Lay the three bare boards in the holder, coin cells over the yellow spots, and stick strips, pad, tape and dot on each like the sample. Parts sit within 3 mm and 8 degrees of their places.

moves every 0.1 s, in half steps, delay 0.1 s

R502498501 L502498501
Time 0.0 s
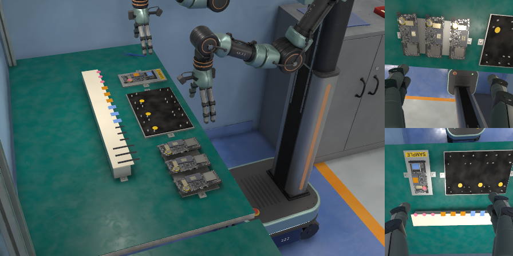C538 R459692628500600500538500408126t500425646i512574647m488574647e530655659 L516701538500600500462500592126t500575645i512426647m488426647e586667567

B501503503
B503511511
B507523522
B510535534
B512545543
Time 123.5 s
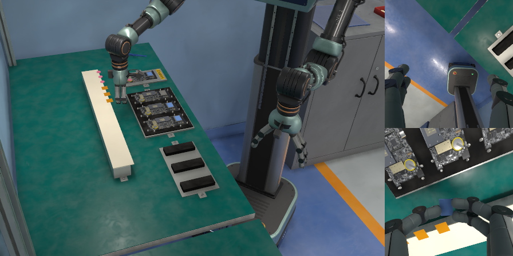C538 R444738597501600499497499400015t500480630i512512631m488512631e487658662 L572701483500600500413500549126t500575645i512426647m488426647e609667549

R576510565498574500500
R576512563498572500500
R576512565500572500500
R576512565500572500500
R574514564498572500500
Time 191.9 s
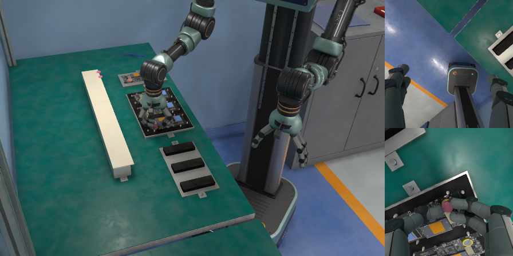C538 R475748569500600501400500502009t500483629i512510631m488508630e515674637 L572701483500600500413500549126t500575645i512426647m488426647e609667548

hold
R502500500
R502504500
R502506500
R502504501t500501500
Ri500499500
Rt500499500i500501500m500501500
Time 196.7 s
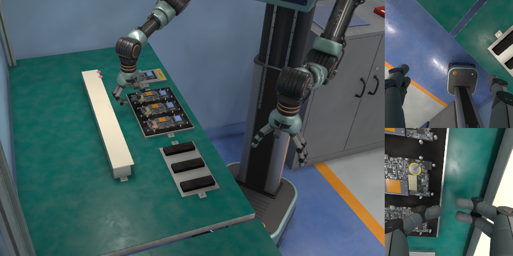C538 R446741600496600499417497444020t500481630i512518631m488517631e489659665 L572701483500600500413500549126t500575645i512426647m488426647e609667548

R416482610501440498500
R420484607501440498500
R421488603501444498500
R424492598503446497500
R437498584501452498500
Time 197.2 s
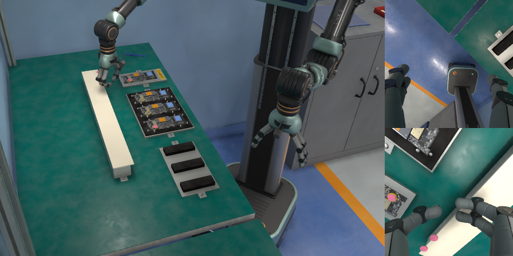C538 R424737627499600500456500410020t500481630i512518631m488517631e474639675 L572701483500600500413500549126t500575645i512426647m488426647e609667548

R451504568502462500500
R471512542502476500500
R487518522502486500500
R498512507
hold
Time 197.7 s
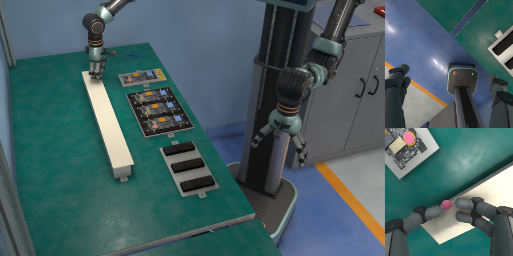C538 R412740642501600501483501401020t500481630i512518631m488517631e472639672 L572701483500600500413500549126t500575645i512426647m488426647e610667548

hold
hold
hold
hold
R504496501
R506496499
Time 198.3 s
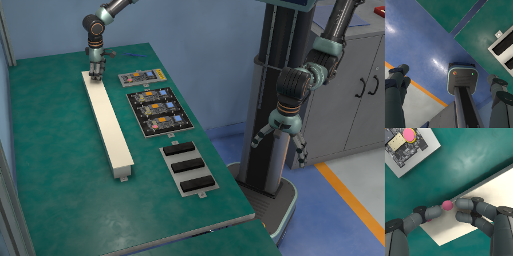C538 R412741642501600502484502401020t500481630i512518631m488517631e472640672 L572701483500600500413500549126t500575645i512426647m488426647e610667548

hold
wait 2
R502500501
R501504504
R501506504
hold
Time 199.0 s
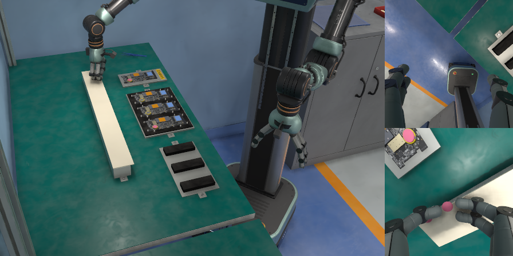C538 R412741642501600502484502401020t500481630i512518631m488517631e472640672 L572701483500600500413500549126t500575645i512426647m488426647e610667548

hold
Rm500501501
Rt500505500i500495500m500496500
hold
Rt500505500m500495500
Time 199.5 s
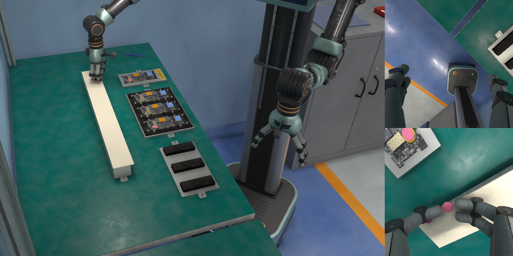C538 R412741643500600502484502401016t500483630i512516630m488516630e472641671 L572701483500600500413500549126t500575645i512426647m488426647e609667548

Rt500499500i500496501m500496501
R504498499498500500500i500496501m500496501
Ri500501500m500496500
R502498501i500502500m500495500
Rm500495500
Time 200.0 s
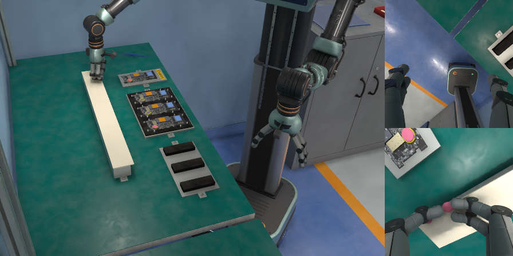C538 R412741643500600501484501401010t500483629i512511631m488509630e472640672 L572701483500600500413500549126t500575645i512426647m488426647e609667548

Rm500495500
Rt500503500i500498500m500500499
Rt500503499
Rt500503499
hold
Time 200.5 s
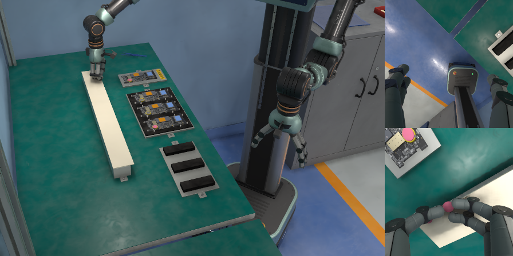C538 R412741643500600501484501401008t500485629i512512631m488506629e472640672 L572701483500600500413500549126t500575645i512426647m488426647e610667548

Ri500498499
R502498500m500499500
R500496500503500495500
R498494500508500483500m500500501
R505488495509504479500
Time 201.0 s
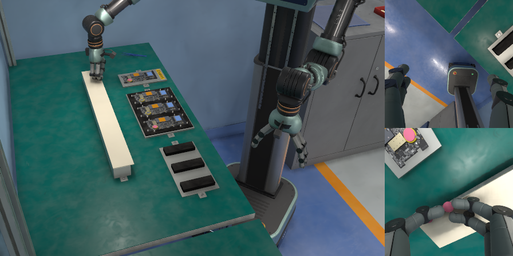C538 R412741643503600502484503401008t500485629i512512631m488507630e472641671 L572701483500600500413500549126t500575645i512426647m488426647e610667548

R515478486505510486500
R536476470501524498500
R561482449501542504500
R585492429501558506500m500499500
R599500417501568506500
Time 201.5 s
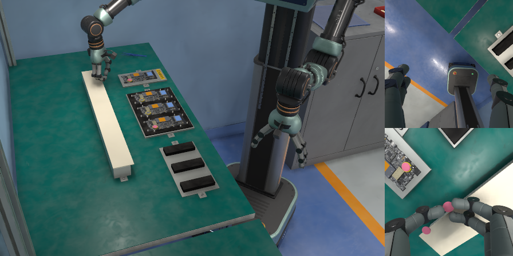C538 R420738635510599504464507407008t500485629i512512631m488507630e472641670 L572701483500600500413500549126t500575645i512426647m488426647e610667548

R599508411501572506500
R599512409501574506500
R597512411501572506500
R598512413501572506500
R594512416502570508500
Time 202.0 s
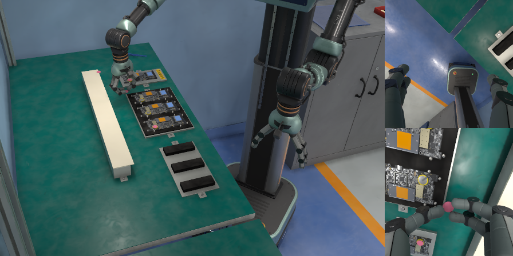C538 R445741612506600501416505446008t500485629i512512631m488507631e482649673 L572701483500600500413500549126t500575645i512426647m488426647e609667548

R592510417502568508500
R583512428501560506500
R563514441501548504500
R545518460500536502500
R527520477500520502500
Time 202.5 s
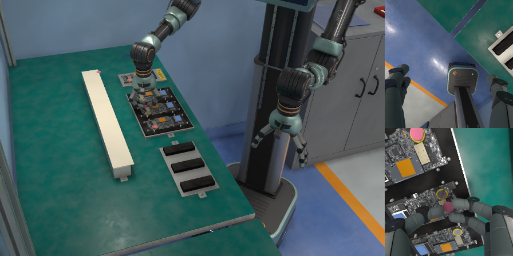C538 R465744594501600500400501496008t500485629i512512631m488507631e501666662 L572701483500600500413500549126t500575645i512426647m488426647e609667548

R513518493500508502500
hold
hold
hold
hold
hold
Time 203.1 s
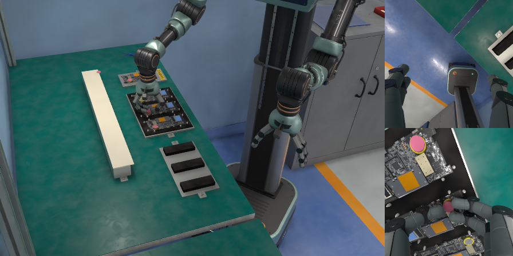C538 R468747592500600501400500502008t500485629i512512631m488507631e506669658 L572701483500600500413500549126t500575645i512426647m488426647e609667548

hold
R500498502
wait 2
R500498502
hold
R500500502
R500504502
R500506500
R502506500
R502504501t500501500i500499500m500499499
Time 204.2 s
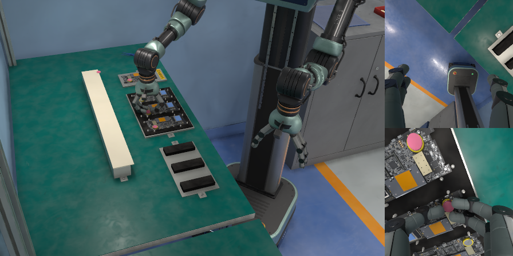C538 R467748592500600501400500502008t500485629i512512631m488507631e506669658 L572701483500600500413500549126t500575645i512426647m488426647e609667548

Rm500500499
Rt500499500i500501500m500501500
Rt500497500i500502500m500503500
Rt500496500i500504500m500504500
Rt500495500i500505500m500505500
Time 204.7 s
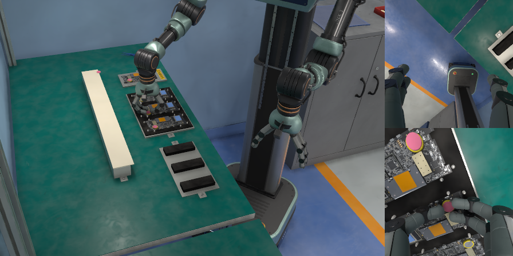C538 R467749592500600501400500502009t500484629i512513631m488508630e506669658 L572701483500600500413500549126t500575645i512426647m488426647e609667548

Ri500506500m500508500
Rt500499500i500503500
Rt500501500i500501500
hold
hold
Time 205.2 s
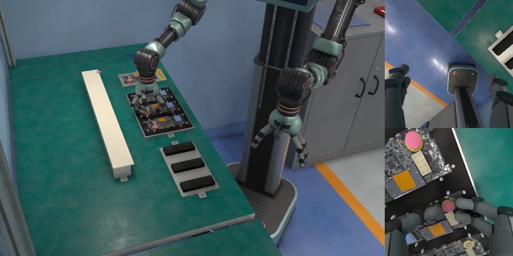C538 R467749592500600501400500502020t500480629i512518631m488516630e506669658 L572701483500600500413500549126t500575645i512426647m488426647e609667548

R500496500t500501500
R500494500
R502492500
R502492501
hold
hold
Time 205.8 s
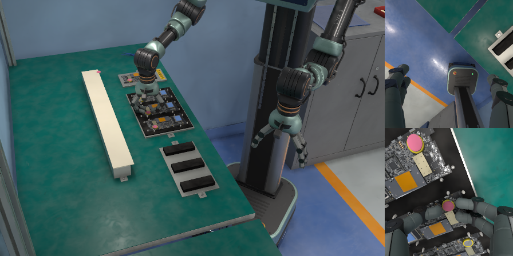C538 R467748592500600501400500502019t500481629i512518631m488517630e506669658 L572701483500600500413500549126t500575645i512426647m488426647e609667548

hold
R494496500499500502500
R487496499498500507500
R483496498499500511500
R484498500501500510500
R487500499
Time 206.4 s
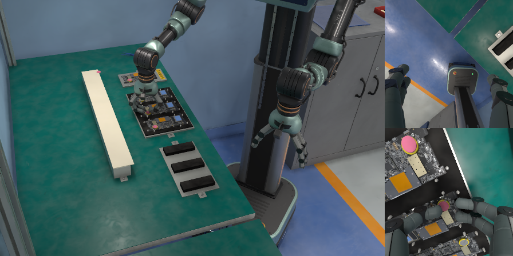C538 R465748592496600500400496502019t500482629i512518631m488517630e506669658 L572701483500600500413500549126t500575645i512426647m488426647e609667548

R494502500
R498504500
R500506502
hold
hold
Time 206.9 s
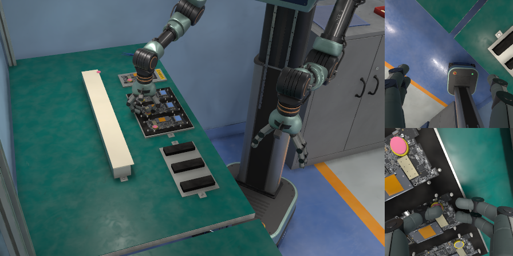C538 R463749591494600500400494502019t500482629i512518631m488517630e505669657 L572701483500600500413500549126t500575645i512426647m488426647e609667548

hold
hold
Rt500499502
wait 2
R495488512500494500500t500498502m500501500
R482474525500484500500
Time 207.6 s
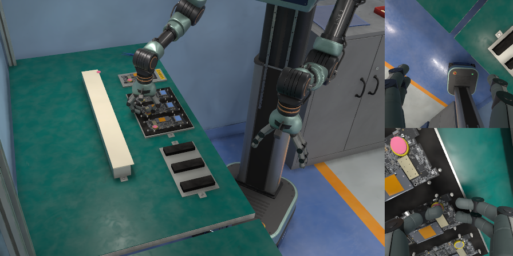C538 R463749591494600500400494502018t500482629i512518631m488517630e505669657 L572701483500600500413500549126t500575645i512426647m488426647e609667548

R456470553500464500500
R434472581501446498500t500500499
R420478599503438497500
R411478605503432497500
R411480603503432497500
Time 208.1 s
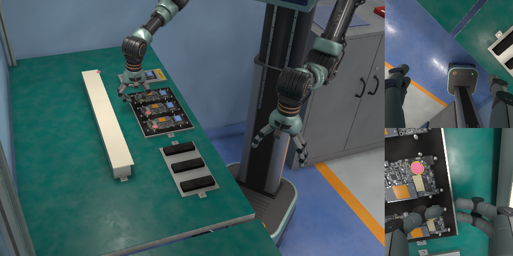C538 R450743606495600499405495468020t500481630i512518631m488518630e491657671 L572701483500600500413500549126t500575645i512426647m488426647e609667548

R411480603503432497500
R412480603501432496500
R411480605501430496500
R414484602501432498500
R422490592504438499500
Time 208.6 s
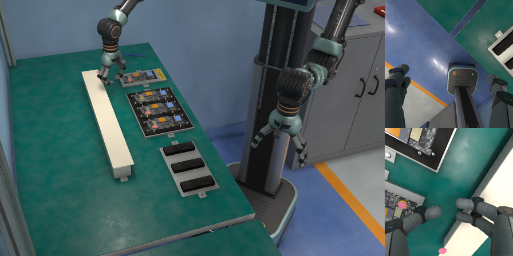C538 R425738633499600500441499419020t500481629i512518631m488518630e474635679 L572701483500600500413500549126t500575645i512426647m488426647e610667548

R430496584504444499500
R443504568501454498500
R466512544502470500500
R485518522502482500500
R498514509
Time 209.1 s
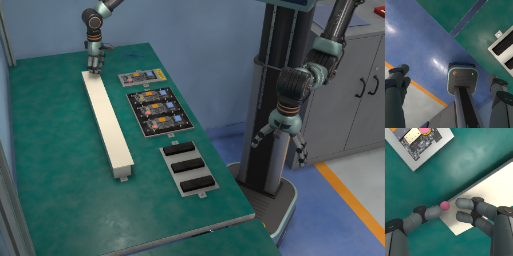C538 R408739651501600501480501402020t500481629i512518631m488518630e470636674 L572701483500600500413500549126t500575645i512426647m488426647e610667548

hold
hold
hold
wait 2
R504496499
hold
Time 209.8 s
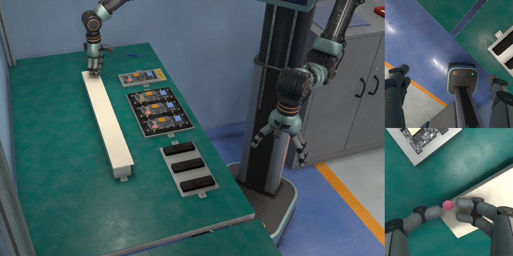C538 R408741652501600502484502401020t500481629i512518631m488518630e471638672 L572701483500600500413500549126t500575645i512426647m488426647e610667548

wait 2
R504498501
R504502501499498502500
R502504501
R502504501
hold
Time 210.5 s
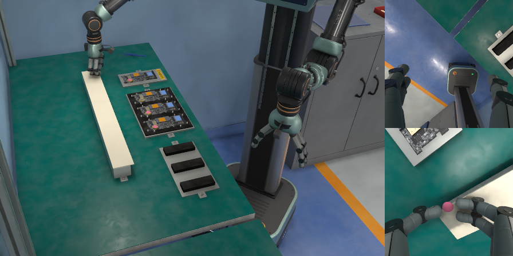C538 R408741652500600501484501401020t500481629i512518631m488518630e471638672 L572701483500600500413500549126t500575645i512426647m488426647e610667548

hold
Rt500505500i500496500m500496500
hold
Ri500496500m500496500
Rt500499500i500496501m500496501
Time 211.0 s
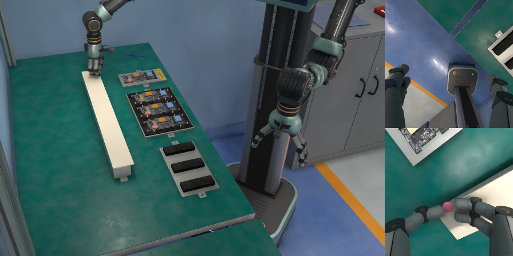C538 R408742653500600501484501401014t500484629i512515630m488515630e471639672 L572701483500600500413500549126t500575645i512426647m488426647e610667548

R504498499i500496501m500496501
Ri500496500m500496500
Ri500495500m500495500
R502498501i500495500m500495500
Ri500501500
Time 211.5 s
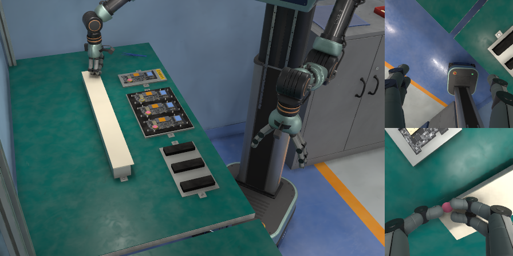C538 R408742652500600501484501401010t500483629i512510631m488509630e471639672 L572701483500600500413500549126t500575645i512426647m488426647e609667548

Rt500502500i500499500m500501500
Rt500503499i500499499m500500499
hold
Ri500497499
Rm500499500
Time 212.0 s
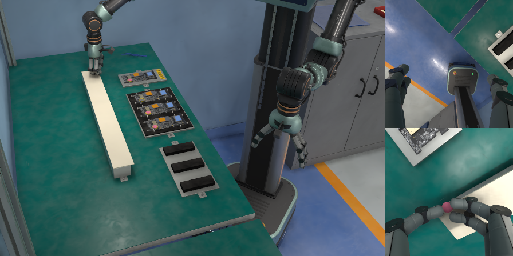C538 R408741652500600501484501401009t500483630i512510631m488508630e471639672 L572701483500600500413500549126t500575645i512426647m488426647e610667548

hold
hold
R499496502505500488500
R500494500509502477500
R508484490508508482500
